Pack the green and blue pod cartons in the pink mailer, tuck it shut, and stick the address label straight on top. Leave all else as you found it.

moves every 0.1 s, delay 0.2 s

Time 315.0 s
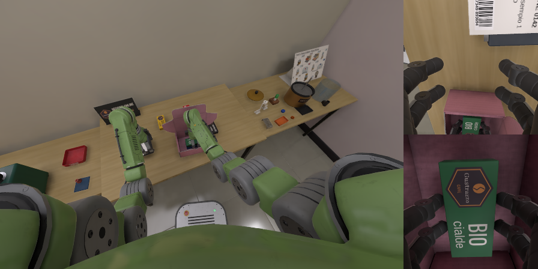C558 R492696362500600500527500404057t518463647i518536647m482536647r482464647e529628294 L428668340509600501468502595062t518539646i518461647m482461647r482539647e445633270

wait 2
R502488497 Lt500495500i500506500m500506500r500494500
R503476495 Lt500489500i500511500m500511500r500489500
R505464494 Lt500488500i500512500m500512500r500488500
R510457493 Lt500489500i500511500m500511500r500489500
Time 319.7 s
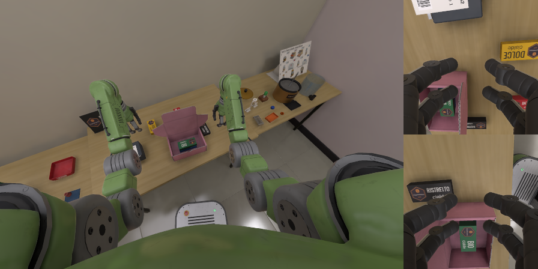C558 R531654376493600495536498407026t518479646i518521646m482521646r482479646e545619305 L414648361509600500468503595030t518523647i518477646m482477646r482523646e435614291

R448484517 L549496502
R442493506 L547505487
R450500498 L536509481
R464502496 L524508484
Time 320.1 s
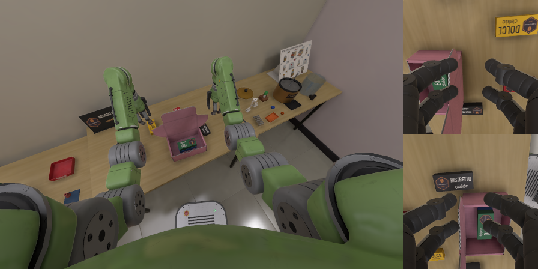C558 R518646386493600494536497407030t518477646i518523646m482523646r482477646e540607316 L430644366508600500468502595030t518523647i518477646m482477646r482523646e440608296

R481502497 L513505491
R493501498
R500501499500500501500
hold
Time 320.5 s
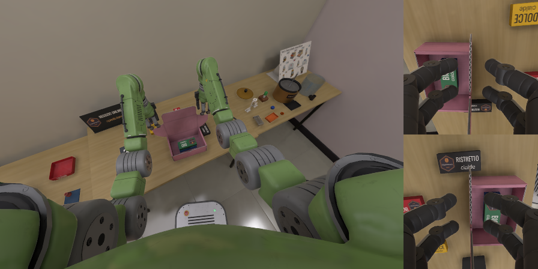C558 R506646387493600495536498407030t518477646i518523646m482523646r482477646e532604319 L440647363509600501468502595030t518523647i518477646m482477646r482523646e446612291

hold
hold
Re501488499 Le500482494
hold
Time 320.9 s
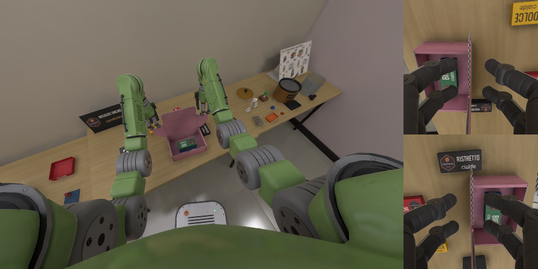C558 R505647386493600495536498407030t518477646i518523646m482523646r482477646e532605317 L439647362509600501468502595030t518523647i518477646m482477646r482523646e446612290

L501499498
R501502498t500504500i500496500m500496500r500504500 L502502498501499500500t500495500i500504500m500504500r500496500
R500510497501501501500m500495500 L503510498502498500500e502509496
R500518496502502501500t500504500i500495500r500505500 L504517498502498501500t500495500i500505500m500505500r500495500e503512494
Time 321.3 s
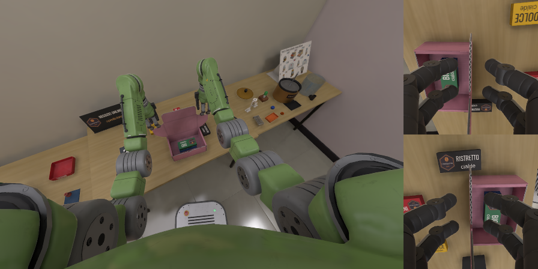C558 R505647386493600495536498407030t518477646i518523646m482523646r482477646e532602317 L440647362509600501468502595030t518523647i518477646m482477646r482523646e446612291

R499521496t500504500i500495500m500495500r500505500e501512495 L504520498t500496500i500505500m500505500r500495500e503511495
R499519497t500500501i500499500m500499500r500501500 L503519499t500499500i500501500m500502500r500499500e502509497
R499517498t500504499i500494498m500494498r500506498 L502517499t500496498i500505498m500505498r500495498
R500516498t500501500i500499500m500499500r500501500 L502515499t500499500i500501500m500501500r500499500
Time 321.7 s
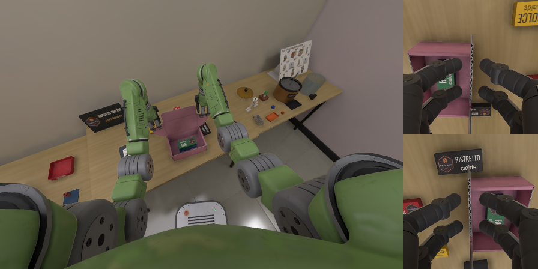C558 R505653385492600497534500406019t518483646i518517646m482517647r482483646e533606315 L441653362508600503466500594017t518516647i518483646m482483646r482517646e447615288

Rt500505498i500494498m500494498r500506498 L501506500t500498500i500503500m500502500r500497500
Rt500500501i500501501m500501501r500499501 Lt500495499i500507498m500507498r500493498
R501499498t500502500i500498500m500498500r500502500 Lt500500501i500500501m500500501r500500501
Rt500499501i500502501m500502501r500498501 Lt500502501i500498501r500502501
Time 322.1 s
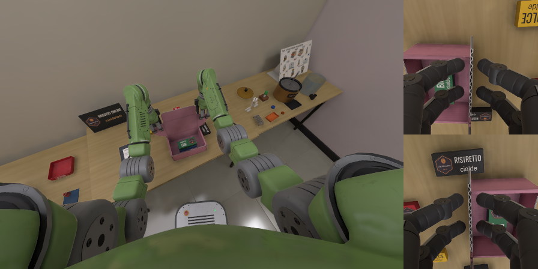C558 R504657385492600497534500406014t518485646i518514646m482514646r482486646e533607314 L441657362508600503466500594014t518515646i518485646m482485646r482515646e448617287

Rt500503500i500498501m500498501r500502501 Lt500498501i500501502m500501502r500499502
Rt500504500i500497501m500497501r500503501 Lt500495500i500504500m500504500r500496500
Rt500505500i500496500m500496500r500504500 Lt500495500i500505500m500506500r500495500
Rt500505500i500495500m500494500r500505500 Lt500495500i500506500m500506500r500494500
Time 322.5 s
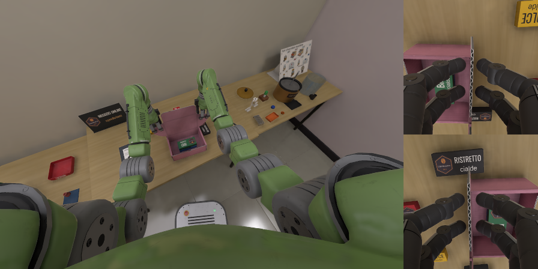C558 R504657385492600497534500406011t518487646i518513647m482513647r482486647e533608314 L441657362508600503466500594009t518512647i518487647m482487647r482513647e447617287

Rt500505500i500495500m500495500r500505500 Lt500495500i500505500m500505500r500495500
Rt500505500i500495500m500495500r500505500 Lt500498499i500502499m500503499r500498499
Rt500502499i500497499m500497499r500503499 L501500498t500493496i500511494m500511494r500490494
Rt500507496i500489494m500488494r500511494 Lt500487493i500519490m500519490r500482490
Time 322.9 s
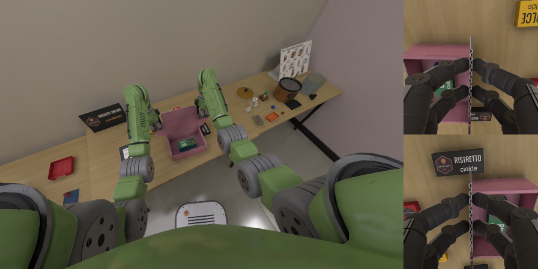C558 R504657385492600497534500406001t518492647i518509647m482508647r482491647e533608314 L441657362508600503466500594000t518508647i518491647m482491648r482508647e448617287

Rt500513493i500480489m500480489r500519490 Lt500484492i500522488m500522488r500478488
Rt500515492i500478488m500477487r500522488 Lt500485492
R501498498500502500500 L501498498500498500500
R501498497500507500500 L501499497500493500500
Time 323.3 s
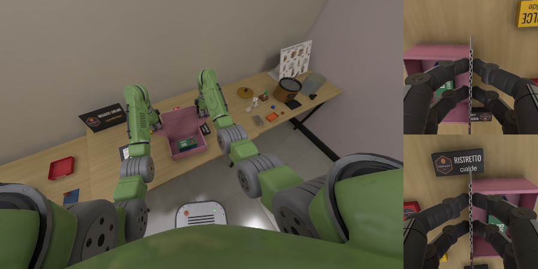C558 R504658385492600497534500406000t518493646i518507646m482507646r482493646e533608314 L441657362508600503466500594000t518506646i518493646m482493646r482507646e448617287

R501499495500513500500 L502499495501487500500
R502499493500518500500 L503499494500481500500
R502498492500522500500 L504499493500478500500
R501499491500525500500 L505499493500476500500
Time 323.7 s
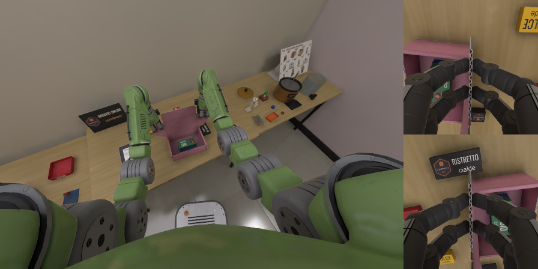C558 R505658385492600498525500403000t518493646i518507646m482507646r482493646e533609313 L441657361508600504457500590000t518506646i518493646m482493646r482506646e448619286

R500499491500525500500 L505499493500475500500
R500499491500525500500 L506499494500474500500
R499499492500525500500 L507499494500475500500
R499499492501526501500 L507499494501475500500
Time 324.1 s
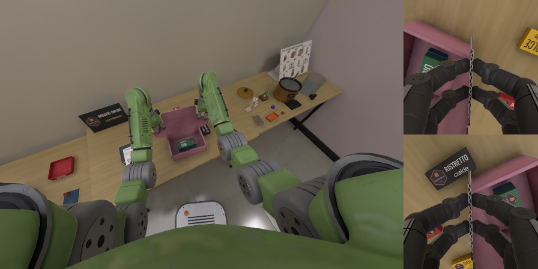C558 R505657382491600501488500401000t518493646i518507646m482507646r482494646e534613310 L443657359506600507427500568000t518507646i518493646m482493646r482506646e449621283

R498499491501525501500 L507500494501475500500
R497499491501525501500 L508500495501474500500
R497500491501525501500 L508499495501475500500
R497500491501525501500 L508499496502475500500
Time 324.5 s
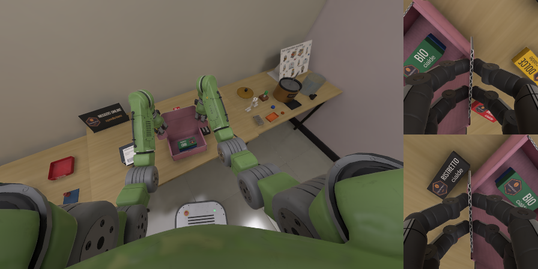C558 R504657379492600505458501409000t518493646i518507646m482507646r482494646e534617306 L445657357503600509409499542000t518507646i518493646m482493646r482506646e451625280

R497500490502525502500 L509500495503475500500m500522488r500480490
R496500490503525502500 L509501495504475500500
R497501489504525503500 L510501494506475500500
R497502488506524505500 L510502492508476500500
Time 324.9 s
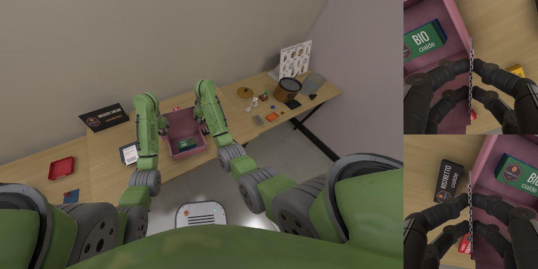C558 R503658375493599511425502433000t518493646i518507646m482507646r482493646e534621301 L449658356499599513400498503000t518507646i518493646m482493646r482506646e453628278

R498504486508522506500 L511504490510478501500
R500506483512520508500 L511506487513480502500
R502509480515516509500 L511509484517484503500
R505513478519510510500 L510513480521490504500
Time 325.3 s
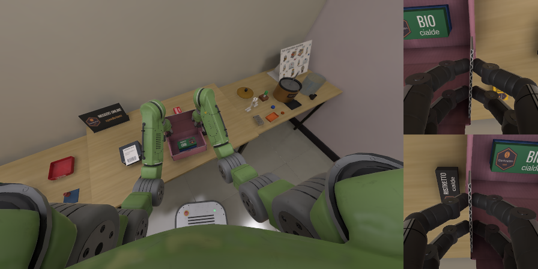C558 R501659371491597523408501461000t518493646i518507646m482507646r482493646e535627293 L453659353492597523405499470000t518507646i518493646m482493646r482506646e455633271

R507516478522505510500 L509516478524495506500
R507519478524502509500 L508519479525497508500
R507521480524501509500 L507520481524499508500
R507523483524500509500 L506522483524500508500
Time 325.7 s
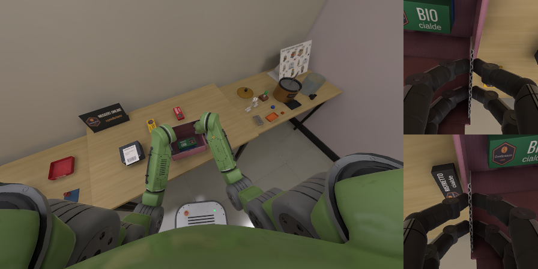C558 R503663365484587546404497473000t518493646i518507646m482507646r482494646e543639272 L456663348482587545409503459000t518507646i518493646m482493646r482506646e456641250

R506524485524500509500 L505524485524500508500
R505525487524500509500 L504525487524500509500
R504523490521500508500 L504523489521500508500
R503518493516500506500 L503518493516501506500
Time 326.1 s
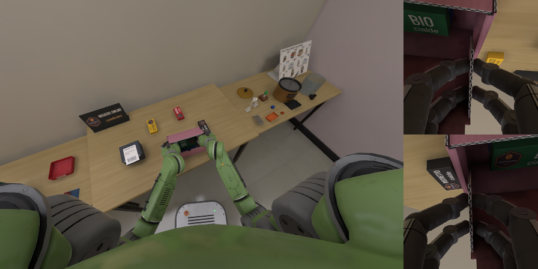C558 R505672359474562574404494472000t518493646i518507646m482507646r482494646e555643247 L458672342471562573409506459000t518507646i518493646m482493646r482506646e448641227

R502512495510500504500 L502512496511501503500
R501506497505500502500
R500502499
hold
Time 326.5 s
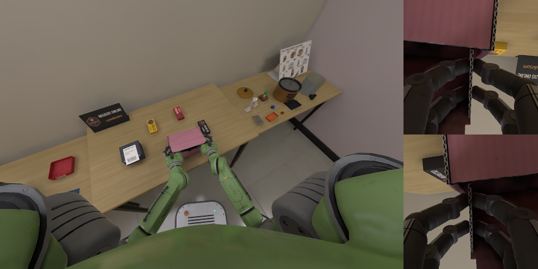C558 R506678356470544585405492470000t518493646i518507646m482507646r482493646e561642236 L459678339468543584408508461000t518507646i518493646m482493646r482506646e442639221

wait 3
L499500500
L499500501
hold
hold
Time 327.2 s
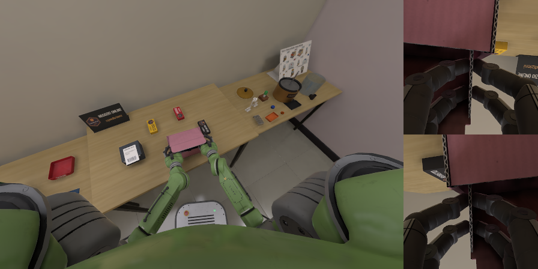C558 R506678356470543585405492470000t518493646i518507646m482507646r482493646e561641236 L459678339468543584408508461000t518507646i518493646m482493646r482506646e441639220

Rt500513493i500483491m500481490r500517491 Lt500487494i500517491m500519490r500483491
Rt500505498i500493497m500492497r500507497 Lt500495498i500508497m500508497r500493497
Rt500499500i500501500m500501500r500499500 Lt500501500i500499500m500499500r500501500
Rt500499500
Rt500499500i500502500m500501500r500499500 Lt500501500i500498500m500499500r500501500
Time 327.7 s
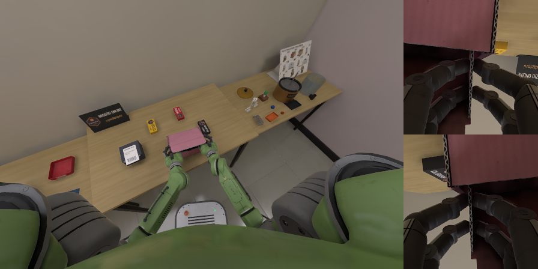C558 R506678356470543585405492470000t518493646i518507646m482507647r482493646e561641236 L459678340468543584408508461000t518508647i518493646m482492647r482507646e442639220

Rt500499500i500502500m500502500r500498500 Lt500501500i500498500m500498500r500502500
Rt500496500i500504500m500505500r500496500 Lt500504500i500496500m500496500r500505500
Rt500492499i500507500m500508499r500492499 Lt500508499i500493500m500493500r500508500
Rt500492499i500507500m500506500r500493500 Lt500508499i500493500
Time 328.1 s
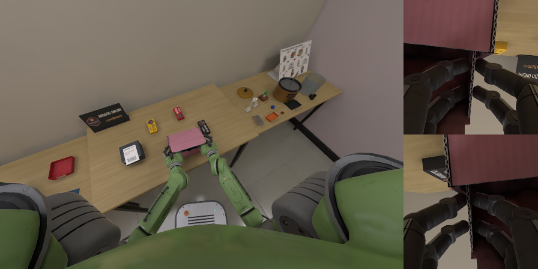C558 R506678356470543585405492470004t518489647i518509646m482510647r482490647e561641236 L459678340468543584408508461004t518511647i518491646m482490647r482509647e442639220

Rm500504500
R500499499t500499500 L501499499t500501500
R502496494t500502500 L502496493t500498501
R505492487 L505492486
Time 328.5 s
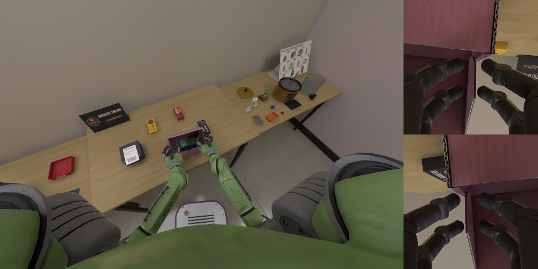C558 R506679356470543585405492470019t518481646i518516646m482516646r482484646e561641236 L459679340468543584408508461019t518519646i518484646m482484647r482516647e442639220

R507488479 L508488479t500499500
R509485474 L509485476
R508486477 L508487478
R506489483 L506490483
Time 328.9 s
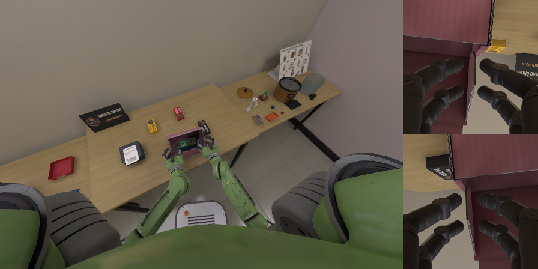C558 R508675350470543585405492470018t518483646i518517646m482517647r482483646e564640231 L461675333468543584408508461018t518517647i518483646m482483647r482517647e438638219

R503494491 L504494491
hold
hold
hold
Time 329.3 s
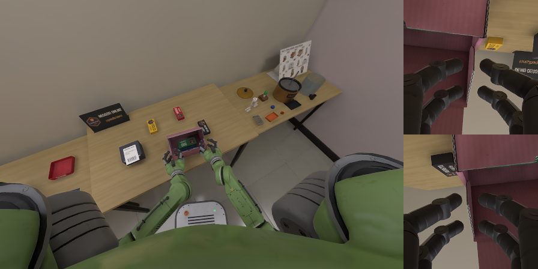C558 R510671344470543585405492470018t518483646i518517646m482517647r482483646e569638226 L464671328468543585408508461018t518517646i518483646m482483647r482517647e432637219

hold
L500500499
R500500500
R499500501
L500500499
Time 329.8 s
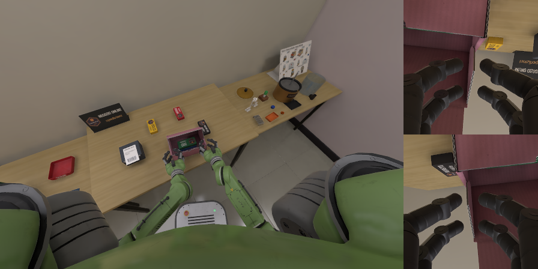C558 R510671344470543585405492470018t518483646i518517646m482517647r482483646e569638225 L464671328468543584408508461018t518517646i518483646m482483647r482517647e432637218

hold
R500500500
hold
R499499499500499499500t500503500i500496500m500496500r500504500 L502496498499500500500t500496500i500503501m500505500r500495500
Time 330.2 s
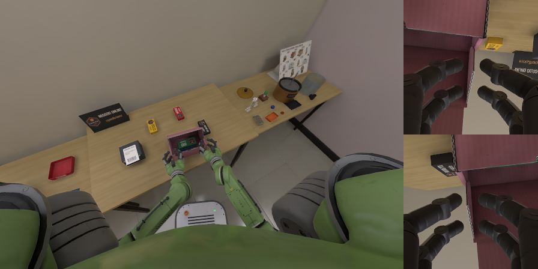C558 R510671345470543585405492470018t518483646i518517646m482517647r482483646e568638226 L464672328468543584408508461018t518517646i518483646m482483647r482517647e432637218

R495497496501498496500m500495500 L507487495497500499500t500495500i500504501m500506500
R492494493501496492500t500504500i500496500m500495500r500505500 L513476492494501497500t500495500i500505500r500495500
R489492491501495489500t500504501i500496500m500495500r500505500 L519462489490502496500t500495500i500506500m500506500r500495500
R486490488502494487500i500496500m500495500r500505500 L522453487487502495500t500495500i500506500m500506500r500495500
R483488486502492485500t500504500i500496500m500495500r500505500 L523449489486502494500t500495500i500506500m500506500r500495500
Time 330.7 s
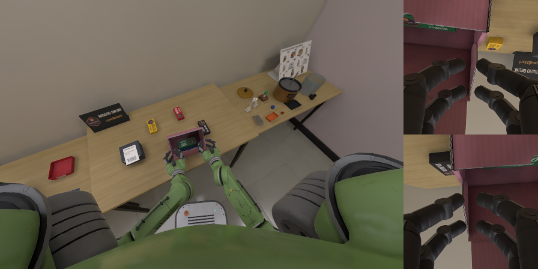C558 R508670343470544585405498468011t518486646i518513646m482513647r482487646e570638226 L466667326469547583408508462010t518513646i518487647m482488647r482512647e431637220

R482486485502491484500t500505500i500496500m500495500r500505500 L522448494485502493500t500495500i500506500r500495500
R482485484502491484500t500505500i500496500m500496500r500505500 L518448501483503493500t500498499i500504498m500504498r500497498
R483485484502491483500t500505500i500496500m500497500 L513451509483503493500t500493497i500511495m500512495r500489495
R484484485502490483500t500503499i500496499m500494498r500506498 L506455519484502493500t500496498i500507497m500508497r500493497
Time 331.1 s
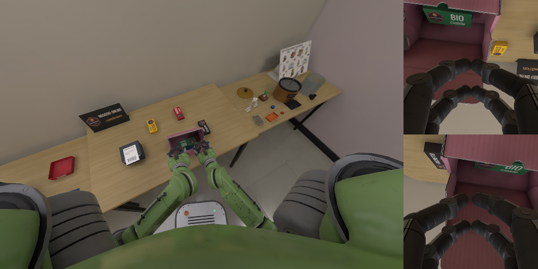C558 R502666338471548583411518458002t518491647i518509646m482507647r482492647e573638231 L475647321477564573407508463000t518507647i518493647m482494647r482508647e438639228

R484483485501490483500t500509495i500487494m500485493r500514493 L499461530485502493500
R485483485501490484500t500506497i500491496m500489495r500510495 L490469540487503494500
R485482486502490484500t500504498i500494498m500493497r500507497 L483478546488503495500i500506498m500506498r500494498
R487482488502489484500t500503499i500495498m500494497r500506498 L478486551490502495500m500506498
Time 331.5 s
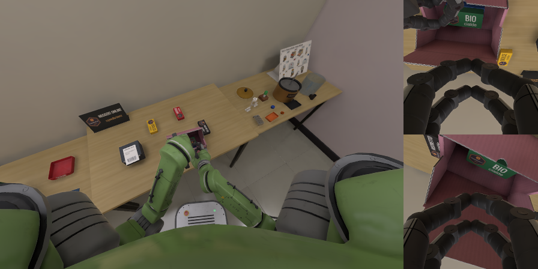C558 R495660331472553580424539448000t518495646i518507647m482506647r482494647e574639236 L478630328487581557407509465000t518506646i518494647m482495647r482507647e458635248

R488482490501489484500 L477494553490502495500t500497499m500506497
R490482492501489484500r500506497 L477502554491502496500
R491482493501489484500t500503498i500495498 L480512553491502496500i500505497m500505497
R492482496502489484500m500494497 L484525550491502495500
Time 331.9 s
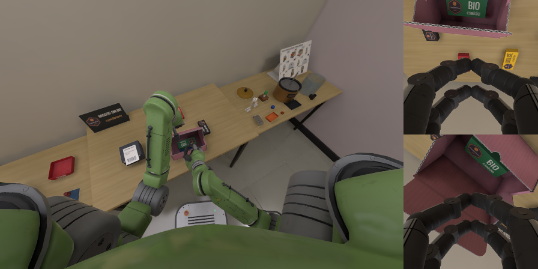C558 R490653326472556578441554440000t518494647i518507647m482506647r482494647e571640242 L472624345494589545407511466000t518506646i518494647m482495647r482507647e461622269

R493483499502488484500 L489536544491502495500t500497498r500495497
R495484502502488485500r500505498 L495546535492502496500
R497484505501488485500m500495498 L501552527493502497500
R498485509501488485500i500496498 L505557519494501497500r500495498
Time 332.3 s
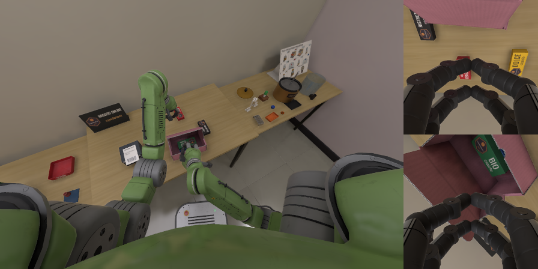C558 R486645324474561575469568433000t518494646i518507647m482506647r482494647e564640245 L464633368502596529406512467000t518507646i518494646m482494647r482507647e458619289

R500486512501488485500t500503499 L508559514495501497500i500504498m500505498
R500488515501488485500 L509561512496501497500
R500489516502488487500 L509560511496501497500t500498499m500504498r500495498
R501491516501490488500 L508559510497501498500
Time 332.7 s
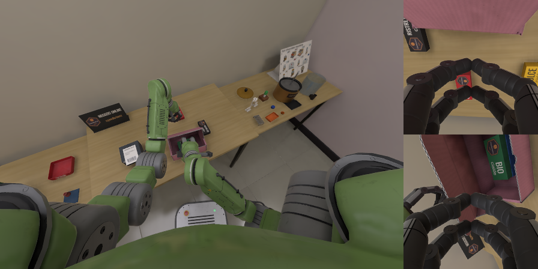C558 R486640327475565571492572431000t518494646i518507646m482506647r482494647e557640249 L464653377506598519406512467000t518507646i518494646m482495647r482507646e457623294

R501493514501492491500 L507552508498501498500
R501495511501494493500r500504497 L506540505499501498500
R501497506501496496500t500502498m500496497 L504526502500500499500r500496498
R501497502 L503513499
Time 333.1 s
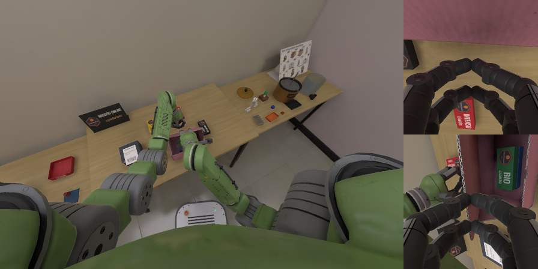C558 R486636334476569568518572433000t518494646i518507646m482506647r482494647e550638253 L467679382510599511406513468000t518507646i518494646m482495647r482507646e457622297

R501499499m500496498r500504498
R501499499500500500500t500503499
R500500499
Lm500504498
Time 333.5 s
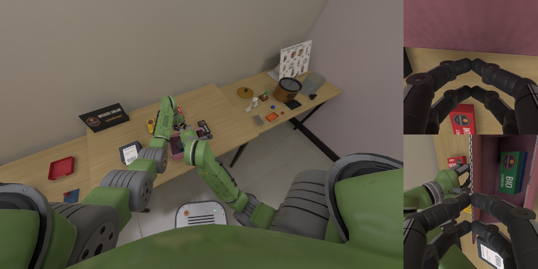C558 R486635336476569568523572435000t518493646i518506646m482506646r482493646e549638254 L468686382511599511406514468000t518507646i518494646m482495646r482507646e457622298

R500500499
Rm500496498
R499504502 L501500496
R498510507501500500500 L502500492
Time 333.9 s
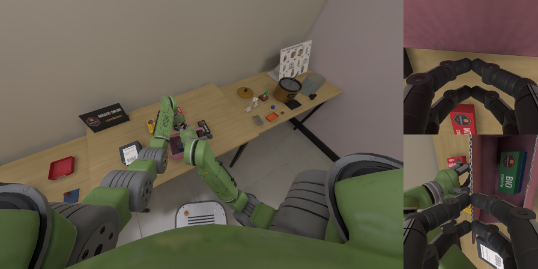C558 R486635337476569568523572434000t518494646i518506646m482506646r482493646e548638255 L468686383511599511406514468000t518507646i518494646m482495646r482507646e457622298

R497512509 L502499492
R497509508 L502498496
R498506506t500502499
R499505503501500500500i500497499 L500500499t500496498i500506497m500506497r500494497
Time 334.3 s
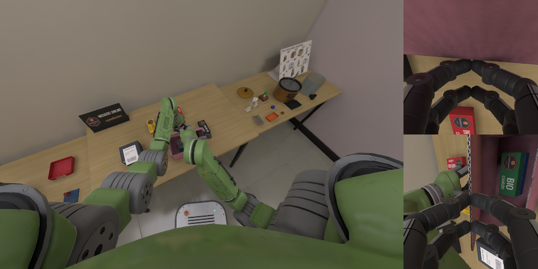C558 R485639339476569568523572435000t518494646i518506646m482506646r482493646e548639255 L469686381511599511406514468000t518507646i518494646m482495646r482507646e457623296

R500505499502500501500 Lt500490495i500514493m500514492r500486493
R501505494504500501500t500504499i500495498m500494498r500506498 Lt500487494i500518491m500518490r500481491
R503508491506500502500t500505498i500494497m500492497r500508497 Lt500487494i500519490m500519490r500480490
R504511489507500502500 Lt500491496i500514494m500514494r500486494
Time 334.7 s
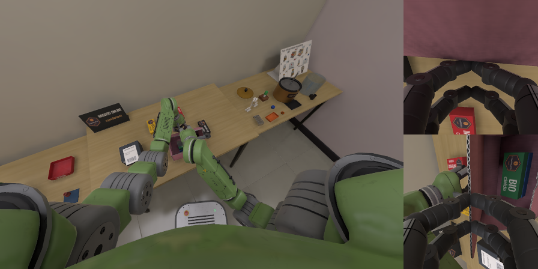C558 R484641341476568569522573436000t518494646i518505646m482505645r482494645e549639254 L469686380511599511406514468000t518506646i518495646m482495646r482507646e458624296

R504513487508500503500i500493497 L500499499502500501500t500493498i500511496m500511496r500489496
R504515487509500503500t500505498m500492497r500509497 L501498498503500502500t500493497
R504515488510500503500 L501498498505500502500m500512495
R504515490511500504500t500506498m500491497 L501499498506500502500r500488495
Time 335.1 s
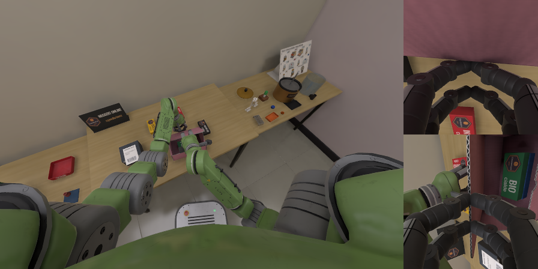C558 R486644338474562574521579442000t518494646i518506646m482504645r482494646e557640248 L469686381511599512406514468000t518506646i518495646m482495646r482506646e458624296

R503516492510499503500 Lt500491496i500514493m500515493r500485493
R502517493507499502500 Lt500489495i500517492m500517492r500483492
R502519494505500502500i500492497r500510497 Lt500487494i500519490m500520490r500481490
R501522496505500502500t500506498m500490496 L500501499500500500500t500486493i500521489m500522488r500478489
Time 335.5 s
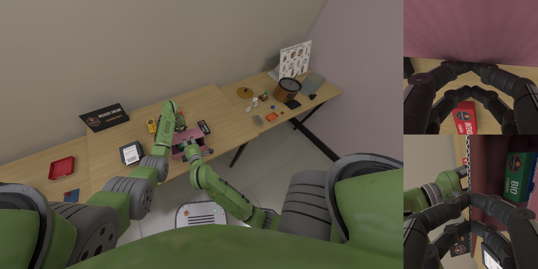C558 R487649334471549582516587454000t518494646i518506646m482504646r482494646e568640242 L469686381508598519406513469000t518506646i518495647m482495647r482506646e458627292

R500523498505500501500 Lt501484492i500523487m500524486r500476487
R500524501505501501500 Lt501483491i500524486m500525485r500475486
R499518502
R499509503501500500500
